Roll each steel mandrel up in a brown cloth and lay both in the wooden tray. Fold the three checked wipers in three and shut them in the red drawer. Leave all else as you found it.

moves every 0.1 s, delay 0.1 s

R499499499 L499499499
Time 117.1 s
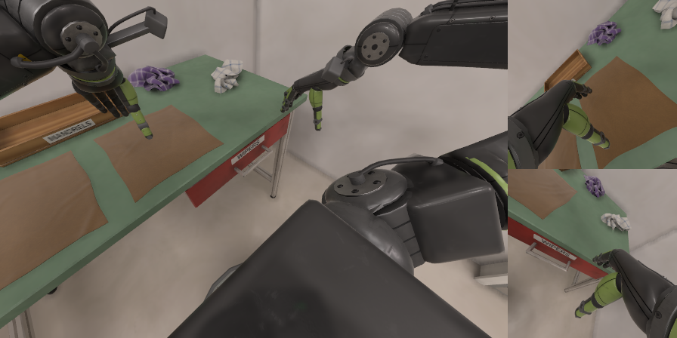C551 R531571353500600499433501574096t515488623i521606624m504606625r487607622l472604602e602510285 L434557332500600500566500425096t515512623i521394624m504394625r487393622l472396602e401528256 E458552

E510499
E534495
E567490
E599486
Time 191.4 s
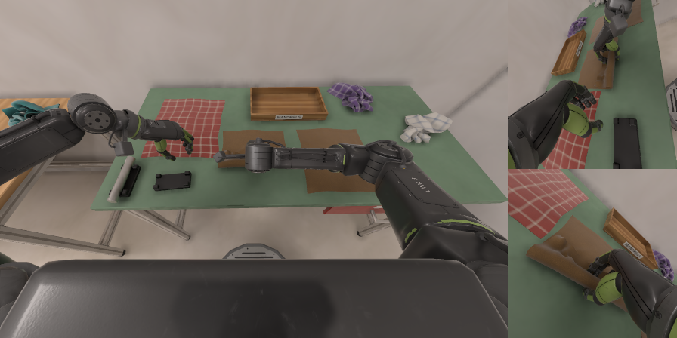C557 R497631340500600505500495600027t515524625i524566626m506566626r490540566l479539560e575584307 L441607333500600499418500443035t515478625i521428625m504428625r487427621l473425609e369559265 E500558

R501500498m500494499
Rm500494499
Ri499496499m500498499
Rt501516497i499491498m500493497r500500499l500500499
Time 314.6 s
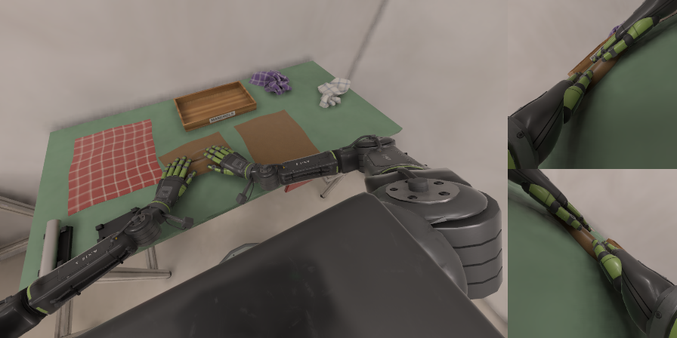C557 R469645338461588527428452551031t555604575i527645595m504653602r482645597l460620588e579592320 L436644323504588547492548412029t556396575i527356596m504347602r482355597l460377585e381595223 E475558

R504501492i500495505 L504500492
R504501492 L504500492
R504501492 L503500492
R503501494 L502500494
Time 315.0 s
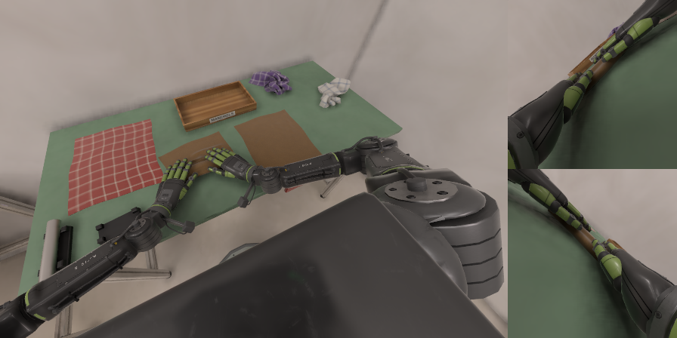C557 R470644335461588527428452551030t555604575i527643597m504653602r482645597l460620588e581593319 L437643320504588548492548412029t556396575i526356597m504347602r482355597l460377585e381595221 E475558

L501501497
hold
R501502499i500497504
hold
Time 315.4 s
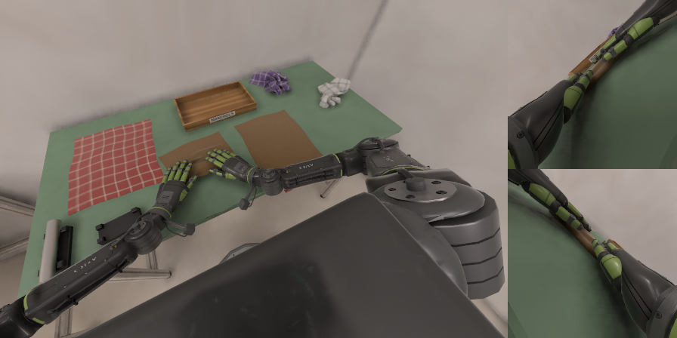C557 R471644334461588527428452551030t555604575i527643597m504653602r482645597l460620588e581593319 L438643319504588548493548412030t556396575i526356596m504347602r482355597l460377585e381595220 E475558

R502502496 L501501496
R504501493 L503500493i501504504
R504500492 L504500492
R504500492i500495506 L504500492
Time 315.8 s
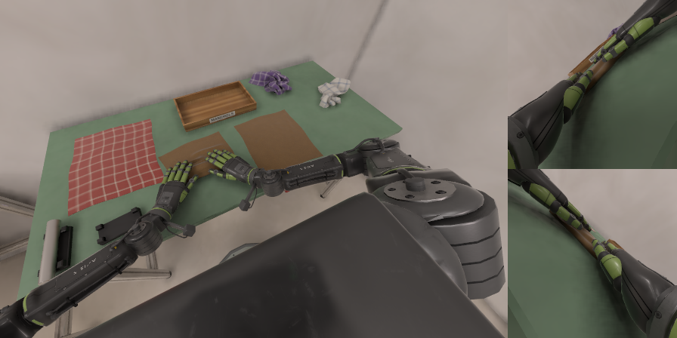C557 R472644333461588527428452551030t555604575i527644596m504653602r482645597l460621588e582593318 L438643317504588548493548412030t556396575i526356596m504347602r482355597l460377585e381595219 E475558

R504500492 L503500492e498497499
R504500492 L503500492i501504505
R503501494i500496505 L502500494
Ri500496504
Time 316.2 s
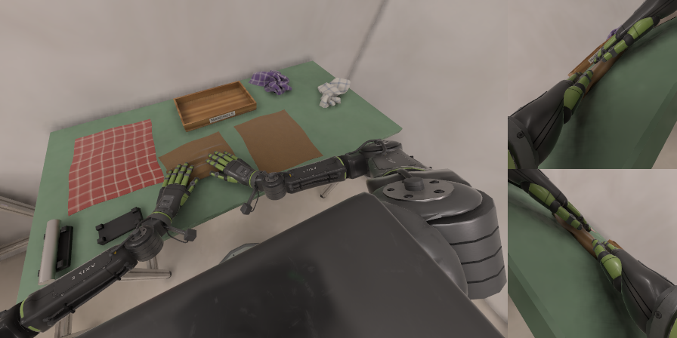C557 R473643330461588527428452551030t555604575i527644597m504653602r482645597l460621588e583593317 L440642314504588548493548413029t556396575i527356596m504347602r482355597l460377585e381595218 E475558

Ri500496504
Ri500495505
R501501499i500494506
R502501496 L501501497
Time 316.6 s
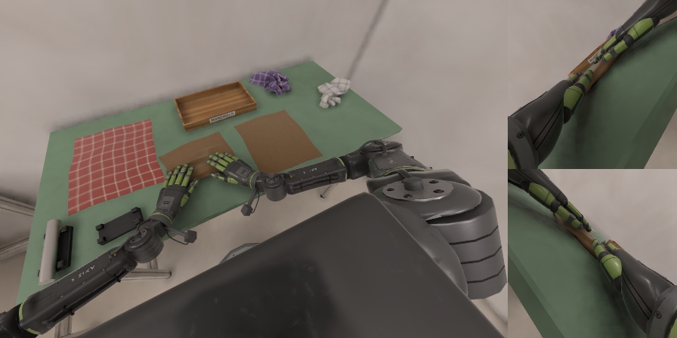C557 R473644329461588527428453551030t555604575i526644596m504653602r482645597l460621588e583593317 L440642314504588548492548413029t555396575i527356597m504347602r482355597l460377585e381595218 E475558

R503500493l500499501 L503500494
R504501492l500502497 L504500492i499504505
R505501492 L503500492
R505501491 L503500492i500503503
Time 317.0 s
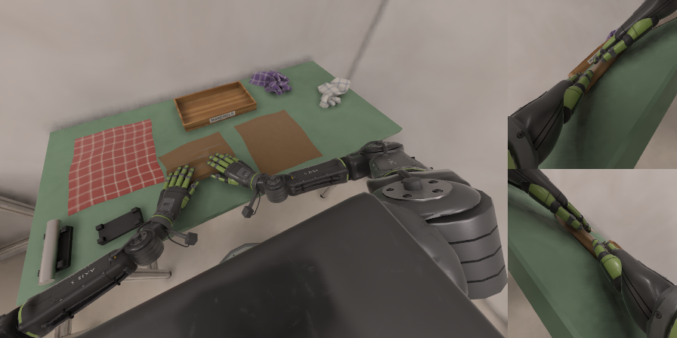C557 R474643327461588527428452551030t555604575i526644596m504653602r482645597l461619589e584593316 L441642312504588548492548413029t555396575i527357597m504347602r482355597l460377585e381595217 E475558

R504501492i501494506 L503500493
R503501495e500498502 L502500495i500503503
Li499503502
Li499502502
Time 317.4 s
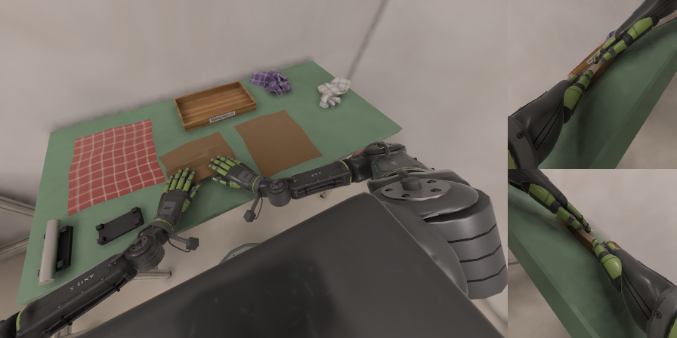C557 R475643325461588527428452551030t555604575i527643597m504653602r482645597l461621588e585593316 L442642310504588548492548412029t555396575i527358598m504347602r482355597l460377585e381595215 E475558

Ri500496505
R500502499i499495506 Li499501501
R500497499i499496505 L500496500
R500488499 L500488500
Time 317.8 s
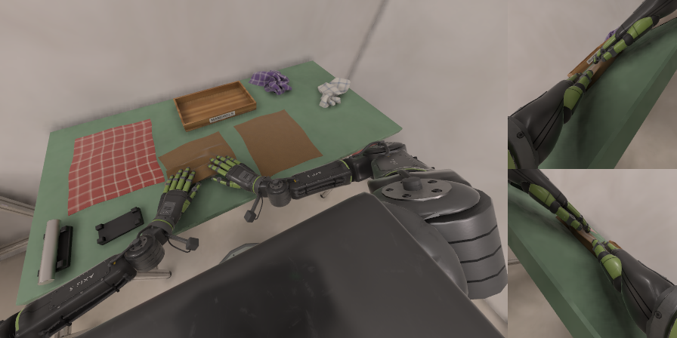C557 R475643325461588527428452551030t555604575i527643597m504653602r482645597l461621588e585593316 L442642309504588547492547412029t555396575i527358598m504347602r482355597l460377585e381595215 E475558

R500479500 L500480500i500499500
R500473500499500499500i500502498 L500475500499500500500i501498498
R499471502497501497500i500504495 L500473502496498499500
R497470504493503494500 L499472505491497499500e492485522
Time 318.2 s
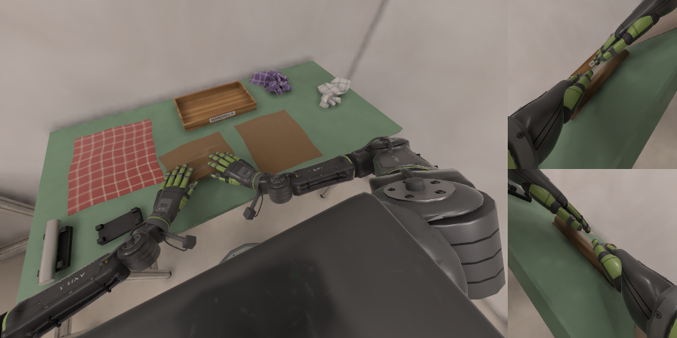C557 R476637324462588526428453551028t555604575i527639602m504653602r482645597l461621588e586590317 L442636309504588547492547412029t555396575i526357598m504347602r482355597l460377585e379592216 E475558

R494470507491504492500i500502497 L498472509488496498500i500499499e492482530
R492470511490504491500 L496472512487496498500
R492471514490504491500e478474524 L494472515487496498500
R491473515490504491500 L494474517487496498500
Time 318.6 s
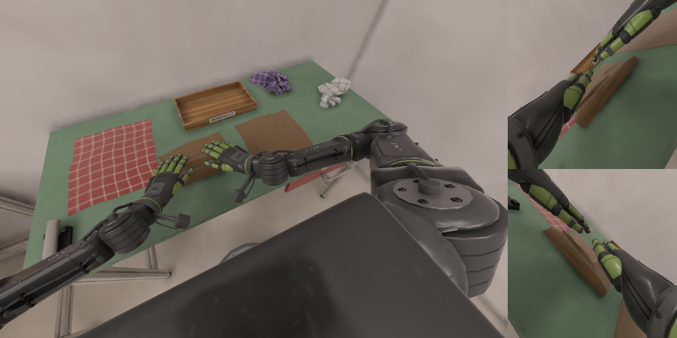C557 R474623328473595517426468560030t555604575i527643597m504653602r482645597l461621588e580582326 L441623312504595532499532405029t555396575i527356597m504347602r482355597l460377585e376585227 E475558

R491476515491503492500l500499501 L494476517489496498500
R491480514492503494500l499502497 L494479516490497498500
R494485511495502496500 L495485512493498499500
R497492504498501498500
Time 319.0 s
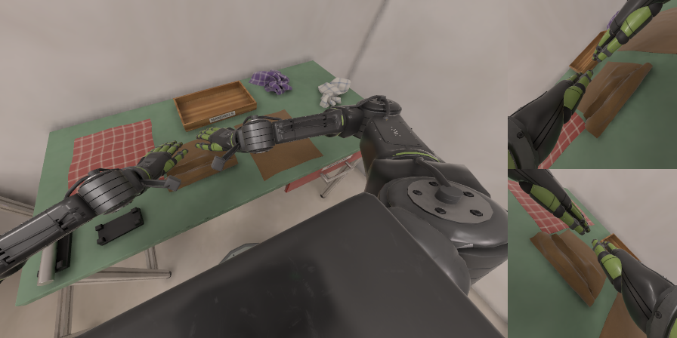C557 R470613334485599505427486567030t555604575i527643597m504653602r482645597l461620589e571572334 L438613319505599515504515401029t555396575i527356597m504347602r482355597l460377585e376578239 E475558

hold
L501499498500500500500
hold
hold
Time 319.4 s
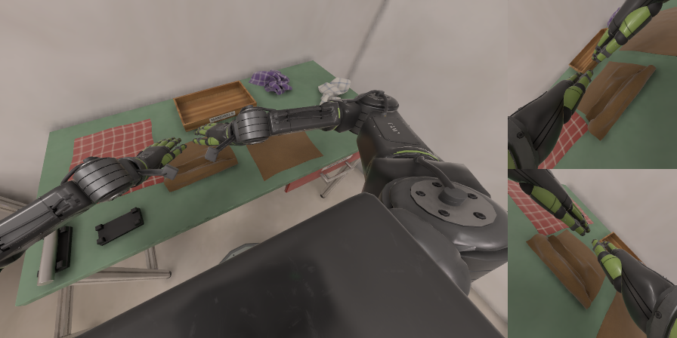C557 R470611335487599503427488568030t555604575i527643597m504653602r482645597l460621588e569571335 L437612320506599512505512401029t555396575i527356597m504347602r482355597l460377585e376577241 E475558

Lt503502500i500502502
Lt517517509i499510510m501506506r501509508l500502501
Lt522545528i498520518m501517514r502545523l501518513
R501499499 L501499499t502573542i498527520m502533519r506589506l510560515
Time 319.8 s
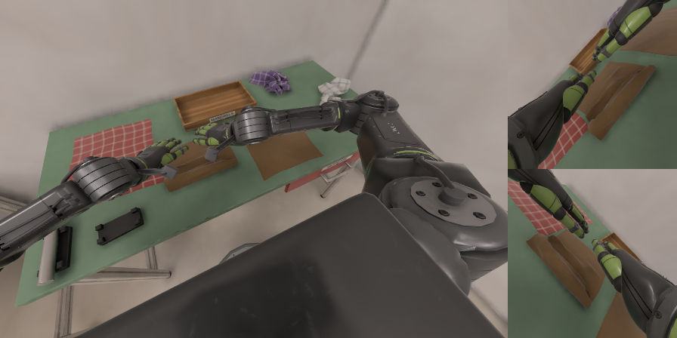C557 R470611335487599503427488568030t555604575i527643597m504653602r482645597l460621588e569571334 L437612321506599512505512401034t566406581i526363604m505351606r483362604l460379587e376577241 E475558

Lt460588540i498526516m501535515r507589461l517578484
Lt445570522i499516509m501524509r505553451l514557461
Lt457537505i499509504m500514503l511521465
Lt481520497l505502487
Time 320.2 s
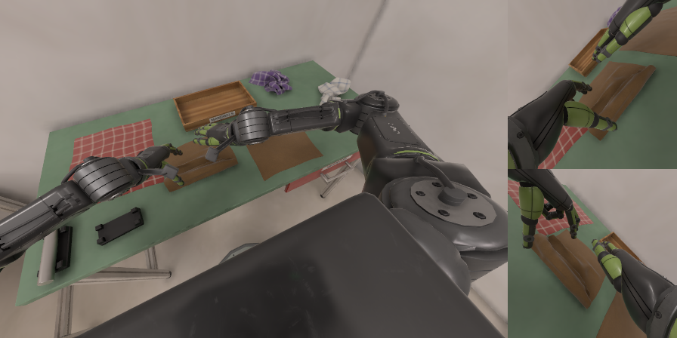C557 R470611335487599503427488568030t555604575i527643597m504653602r482645597l460621588e570571334 L438612321506599512505512401095t531500626i524391623m506389625r490460574l477461569e376577241 E475558

Lt490509497i500502501r500500494l502500494
Rt504498501i500499502l500499501 Lt494505498l501499496
Rt519481511i499492509m501493506r500491508l500499500
Rt522453529i498477520m501481515r502452523l502481512
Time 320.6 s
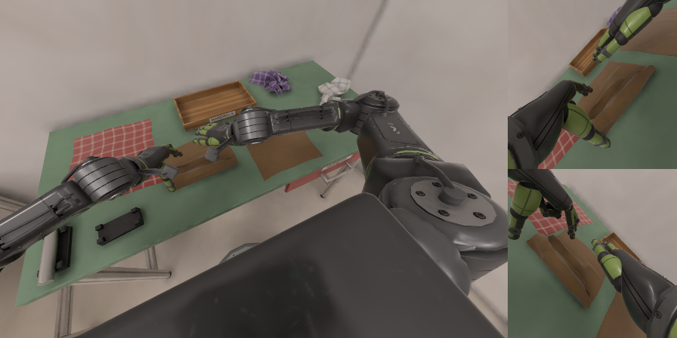C557 R470611335487599503427488568030t556603575i527643597m504653602r482645597l460620589e570571334 L437612321506599512505512401096t517512623i524394624m506394625r490460567l479461561e376577241 E475558

Rt499426543i498469523m502467520r506410505l511441509
Rt456412539i498478515m501466516r507412464l517424480
Rt445431521i499487507m501477508r505450447l513447458
Rt458464504i499492503m500486502l510482466
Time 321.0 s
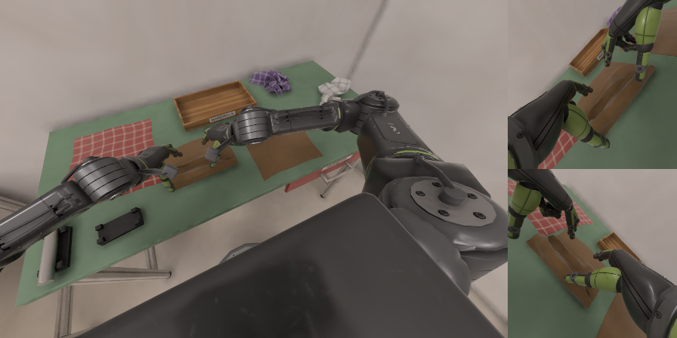C557 R470611335487599503427488568073t561529620i524614621m506620623r488553602l469557597e570571334 L437612321506599512505512401096t515512623i524394624m506394625r490460566l479461560e376577241 E475558

Rt483482497l504498487
Rt490492498i500497501m500497500l502500495
R500499500499500499500t494510500i500485502m500489500l501501496 L500499500499499499500t500483502i500511501m500511500
R499500501496501499500t496512501i500483502m500488500 L499500501497499498500t500482502i500512501m500512500
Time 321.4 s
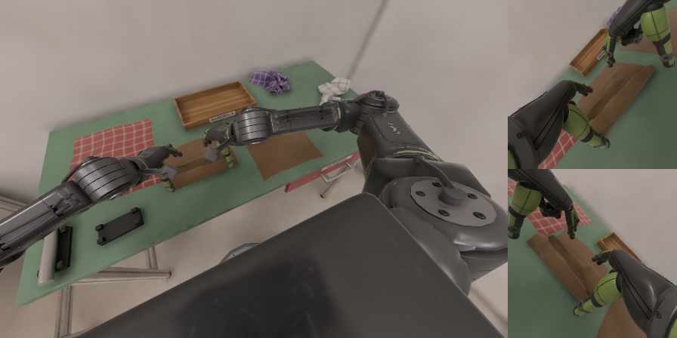C557 R470612335487599503427489568096t517489624i524605624m506606625r490540567l479539561e570571334 L437612321506599512505512401096t515511623i524395625m506394625r490460566l479461560e376577241 E475558

R499501502494501499500t499513500i500487500m500488500l500500499 L499500503495499497500t500485501i500512500m500512500
R499501503493501498500t500510500i500490500m500488500 L499500504494498496500t500489500i500511500m500512500
R498500504492502497500t500511500i500489500m500488500 L499500504493498495500t500487500i500512500m500512500
R498500504492502497500t500513500i500488500m500488500 L498501503493498495500t500492500i500512500m500512500
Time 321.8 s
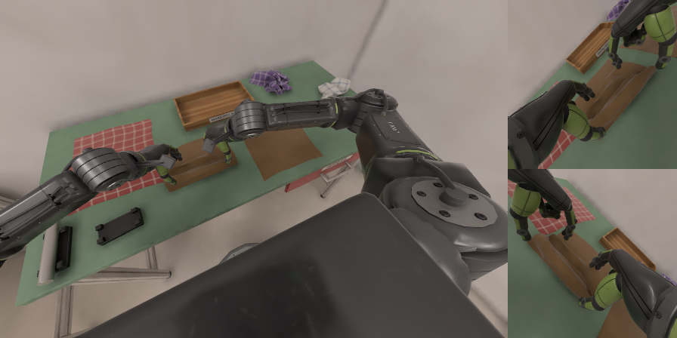C557 R469612336490599494428497569065t515507625i524586626m506589625r490540566l479539560e568570335 L437612322511599504508504400063t515491625i524413626m506412625r490460566l479461560e377576243 E475558

R498500504492502498500t500511500i500495500m500488500 L498501504493498495500i500511500m500512500
R497501504491502498500t500503500i500495500m500495500 L498501504492498495500t500498500i500505500m500505500
R497502505490502497500t500502500m500495500 L498501505492498495500t500498500i500503500m500504500
R498502505490502497500m500498500r500500499 L498501505492498494500t500497500e502495508
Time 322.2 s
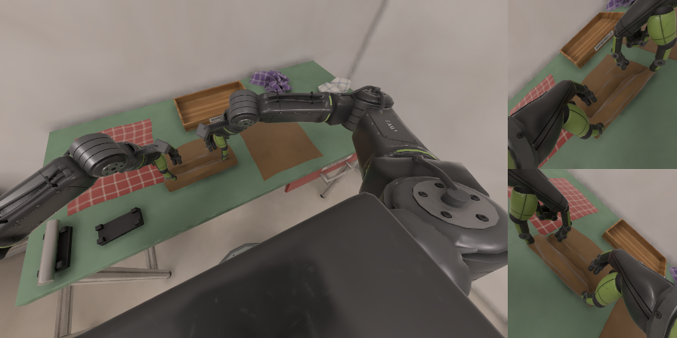C557 R468613338493598483430507571044t515517625i524577626m506577625r490540566l479539560e566569336 L437613323517598494510493401045t515484625i524424626m506424625r490460566l479461560e377575246 E475558

R498501504490502497500t500510498i500495499m500495499r500500498l500500498 L498501505491498494500t500497499i500503499m500503499l500500499
R498501504490503497500t500502500i500499500m500499500r500500499l500500499 L498502504491498494500t500498500i500501500m500501500
R498501505491502497500t500499500i500501500r500500501l500500501 L498502504492498495500
R498501504491502497500r500500501l500500501e493498502 L498501504493498495500
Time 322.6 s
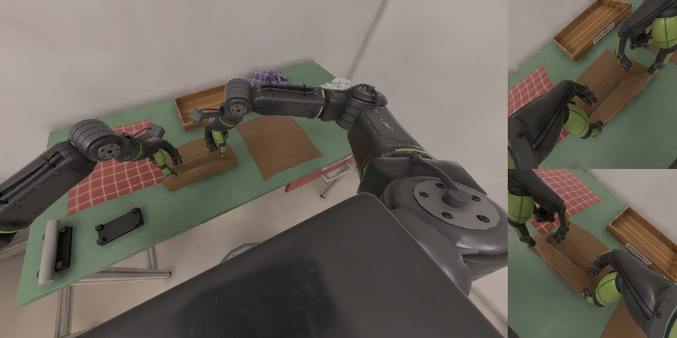C557 R467614340497594466434524571036t515522624i524572625m506573625r490540565l479539559e563569337 L436614325528594481512477404040t515481624i524426625m506426625r490460566l479461559e379574249 E475558

R498501503492502497500e492497502 L498501504493498495500
R498502504492502497500 L498501504493498495500
R498502503492502498500 L498501503493498496500
R499501502493502499500 L499501503494498496500
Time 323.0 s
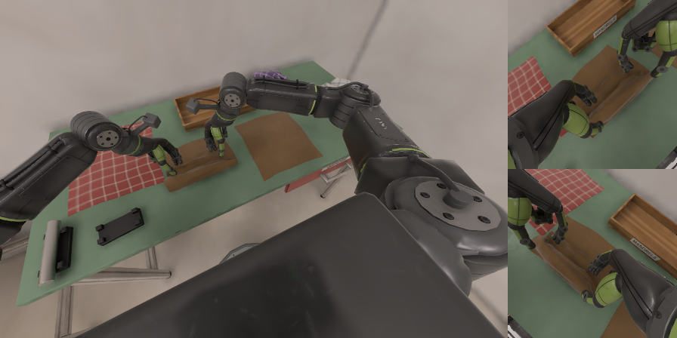C557 R466615341500590456437534569040t515519624i524574625m506574625r490540566l479539560e559569338 L435615327534590472513467407040t515481625i524426625m506426625r490460566l479461559e380574252 E475558

R500500501496501499500 L500500502496499497500
R500499500498500499500
L500499499
hold
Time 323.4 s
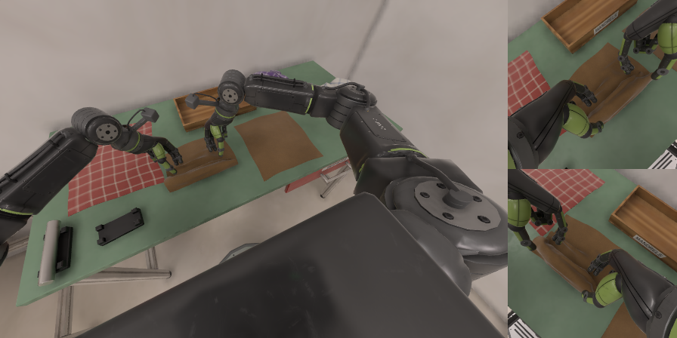C557 R466616342501586449438541567040t515519624i524574625m506574625r490540566l479539560e557569338 L435616328538586467512460409040t515481625i524426625m506426625r490460566l479461559e381574254 E475558

hold
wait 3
E507500
E530500
E559500
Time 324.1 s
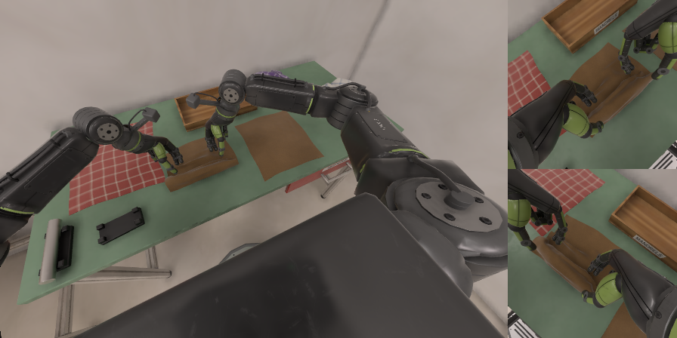C557 R467616342500586449439541568040t515519624i524574625m506574625r490540566l479539560e559569337 L436616329538586467511460409040t515481625i524426625m506426625r490460566l479461559e382574256 E476558

E583500
E587500
E568500
hold
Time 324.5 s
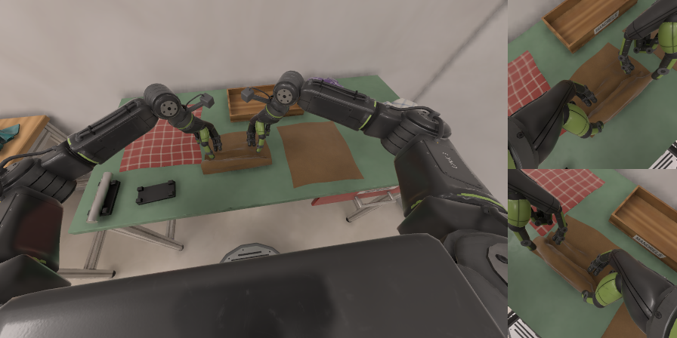C557 R504616346484586452465541584040t515519624i524574625m506574625r490540566l479539560e588569312 L470616344525586456481460410040t515481625i524426625m506426625r490460566l479461559e395574292 E495558

hold
hold
hold
hold
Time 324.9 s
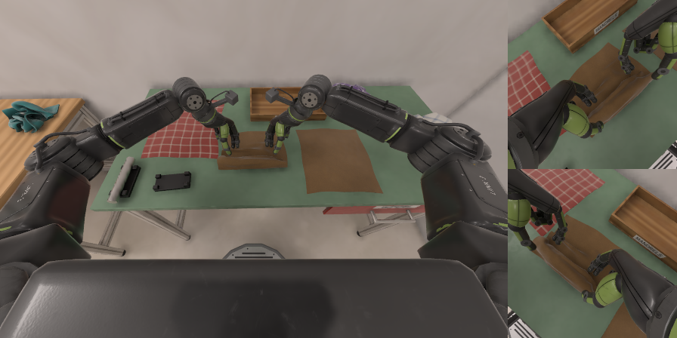C557 R514616345479586453473541587040t515519624i524574625m506574625r490540566l479539560e595569303 L480616346521586454473460412040t515481625i524426626m506426625r490460566l479461559e400574301 E500558

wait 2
R500500497504500500500 L500499496503500500500
R500500494507500500500 L500499494507500500500
R500499492509500500500 L501499492509500500500
R500500492510500500500 L501500492510500500500
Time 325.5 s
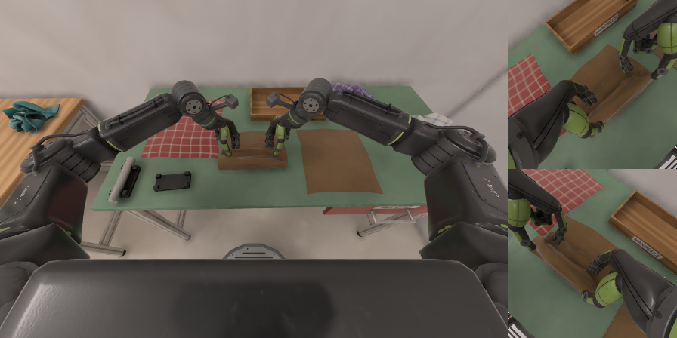C557 R514616344479589459473535590040t515519624i524574625m506574625r490540566l479539560e597569302 L480616344521589460473466410040t515481625i524426625m506426625r490460566l479461559e399575300 E500558

R500502492511500500500 L501501492511500500500
R500503492512500500500 L500503492512500501500
R499504492512500500500 L500503492513500501500
R499504493513500500500 L500504492513500500500
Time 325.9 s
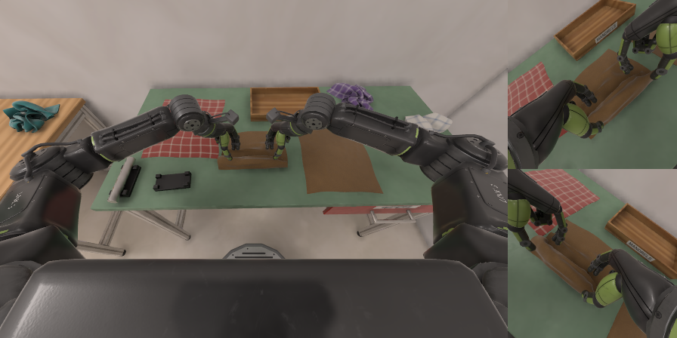C557 R514617342479595475473518594040t515519624i524574625m506574625r490540566l479539560e601571298 L480617342520595476473482405040t515481625i524426625m506426625r490460566l479461559e395576297 E500558

R500505493513500500500 L500505493513500500500
R500506494513500500500 L501506494513500500500
R500508495513500500500e504507493 L501506495513500500500
R500508496512500500500e504508493 L500507496511500500500
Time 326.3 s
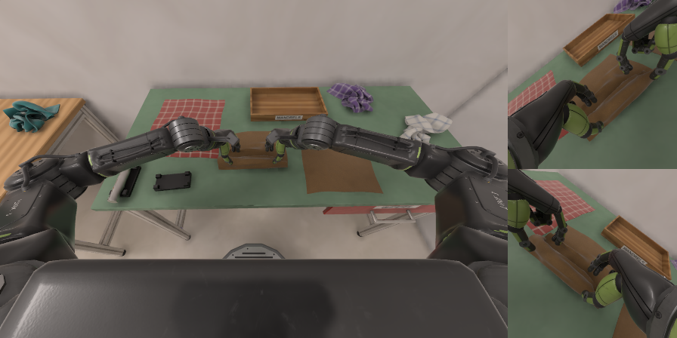C557 R514620340479598494473500596040t515519624i524574625m506574625r490540566l479539560e604574294 L481620341520598495473501404040t515481625i524426626m506426625r490460566l479461559e392580292 E500558

R500509498507500500500 L500509497507500500500
R500511499 L500511499
R500512499 L500512499
R500512499 L500512499
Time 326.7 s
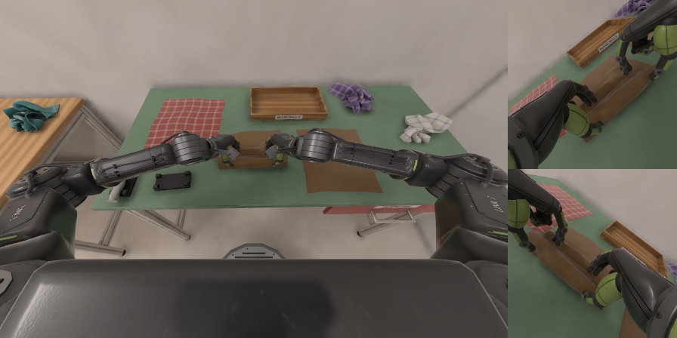C557 R514624340479598503473491596040t515519624i524574625m506574625r490540566l479539560e605577292 L481624341521598504474510404040t515481625i524426625m506426625r490460566l479461559e391583289 E500558

R500511499 L500511499
R500509499 L500509499e500501499
R500508499 L500508499
R501507499 L500507499
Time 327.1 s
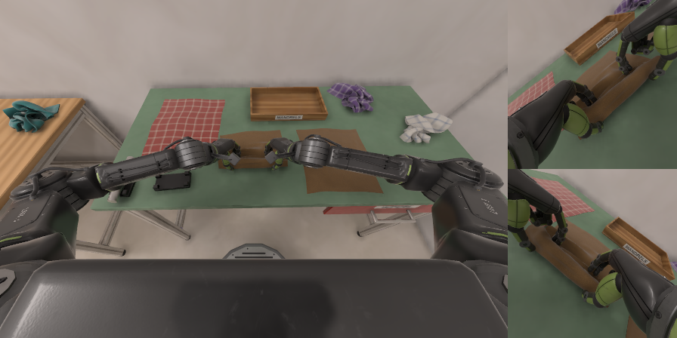C557 R514630340479598503473492596040t515519624i524574625m506574625r490540566l479539560e604580291 L481629340521598504473509404040t515481625i524425626m506426625r490460566l479461559e391585288 E500558

R500504499
hold
hold
hold
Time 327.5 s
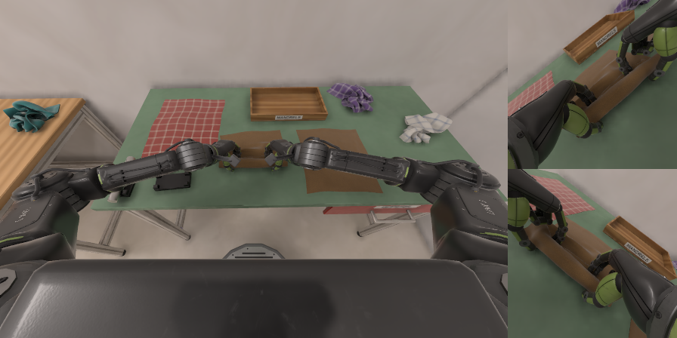C557 R514631340479598503473491596040t515519624i524574625m506574625r490540566l479539560e604581291 L481630341521598504473509404040t515480625i524425626m506426625r490460566l479461559e391586288 E500558

R500500499
R500501499
Lt499501500
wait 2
R500501500497500500500 L499502500497500500500
R500500501494500500500 L499501500494500500500
Rm500501500 L500501500495500500500
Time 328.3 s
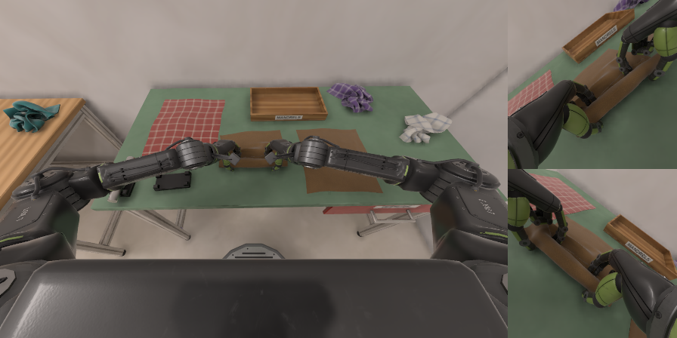C557 R514631340479598501473493596040t515520624i524574625m506574625r490540566l479539560e604581291 L481630341521598502473508404039t515480624i524425626m506426625r490460566l479461559e391585288 E500558

L500500500
hold
hold
Rt500505500i500495500m500496501 Lt500494500i500506500m500504500
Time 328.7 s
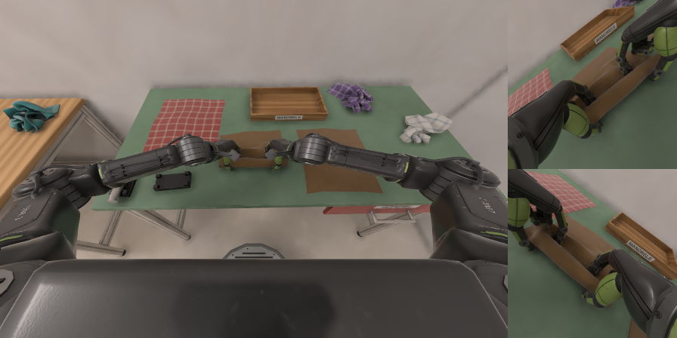C557 R514631340479598498473497596040t515519624i524574625m506574625r490540566l479539560e603580292 L481631341521598498473504404040t515481625i524426626m506426625r490460566l479461559e392585289 E500558

hold
Rt500505500i500495500m500496500 Li500506500m500504501
Rt500504500i500495500m500495500 Lt500495500i500506500m500504501
Rt500505500i500495500m500495500 Lt500495500i500507500m500504501
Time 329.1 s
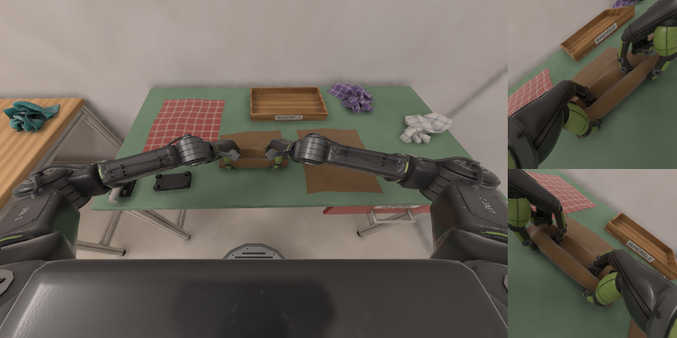C557 R514631341479598498473496596032t515523625i524570626m506570625r490540566l479539560e603580292 L481631341521598498473504404031t515476625i524430626m506430625r490460566l479461559e392585289 E500558

Ri500494500m500495500 Lt500494500i500508499m500505500
Rt500503499i500495499m500495500 Lt500497499i499504499m500506500
Rt500502499i500498499m500495500 Lm500506500
Rm500495500 Lm500506500
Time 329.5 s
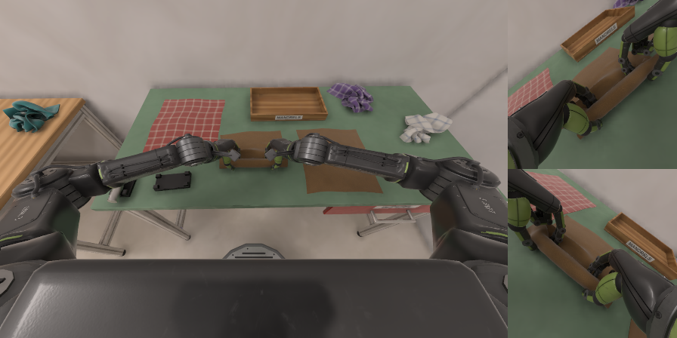C557 R514631341479598498473496596030t515522625i524568626m507566625r490540566l479539560e603580292 L481630341521598498473504404029t515477625i524431626m506435626r490460566l479461559e392585289 E500558

Rt500502500m500495500 Lm500503499
Rm500499500 Lt501486497i499509498m499505498r500499499
Rt501513497i499493498m499494497r500500499l500500499 Lt502475493i499514496m499510495r500500497l500500497
Rt502525493i498487497m499489495r500500497l501500497 Lt500494499i500505499m500502499r499500500l500500501
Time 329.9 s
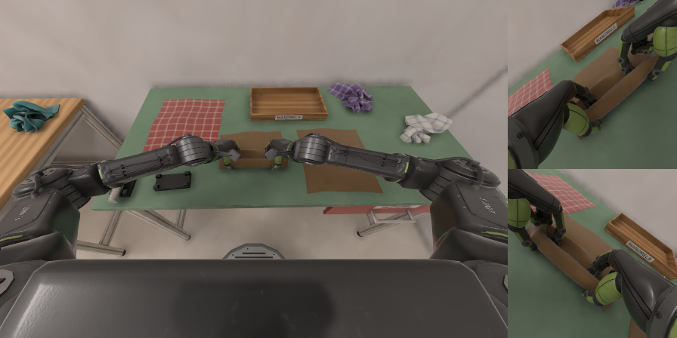C557 R514631341479598498473496596030t515521625i524568626m507564626r490540566l479539560e603580292 L481630341521598498473504404028t515477625i524432626m507436625r490460566l479461559e392585289 E500558

Rt503533489i498483495m499485494 Lt501484496i499510497m500507498r500500499l500500499
Rr500500497l501501497 Lt502473491i498515495m499512495r500499498l500499498
Rr500500497 Lt502468488i498518494m499514494r500500497l501500497
R500500498499500500500i498484495r500500497l500500498 Lt502468489r500500497l501499498
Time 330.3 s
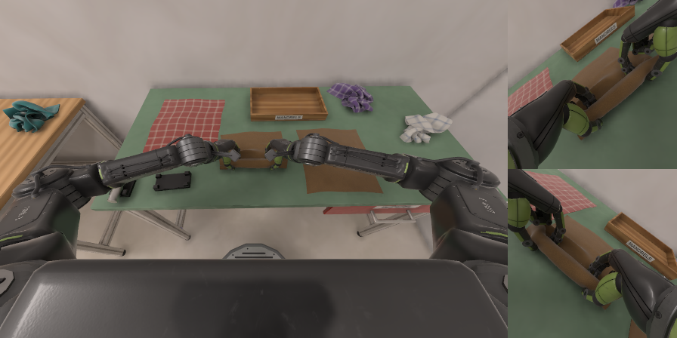C557 R514631340479598498473496596026t518523625i524566625m507562625r490540562l479540556e603580292 L481631341521598498473504404025t516475624i524433626m506438624r490459563l478460557e392585289 E500558

Rt500533489i498484495m498486494r500500497l500500498 Lr500500497l501499498
Ri498483495m498485494r500500497l500500498 Lt501472490i498516495l500500498
Rm499484494l500501498 Lt501472490i498517495m499512496r500500497l500500498
R501500498t499533488i498482495r500501498l500501498 Ll500500498
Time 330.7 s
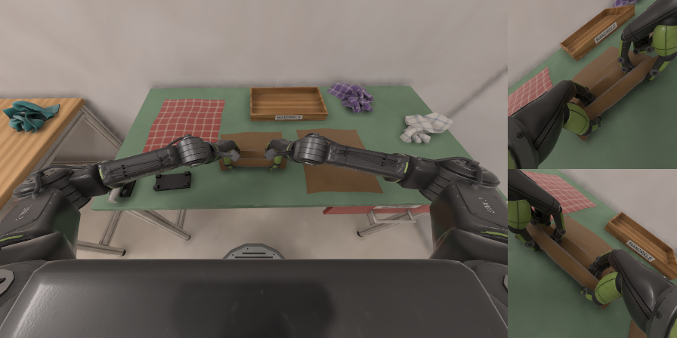C557 R513631340479598497473497596025t520524625i523567626m506562625r490540559l479540554e603580292 L481631341521598498474503404020t518472624i524434625m507440623r490460560l479459554e392585289 E500558

Lr500499497l500499498
Rt498535488m499485494l500501499 Lt500471489m499512495l500499498
Ri498483494r499501499l500501499 Li498517495
Rt498536487i498482494 Lr500499499
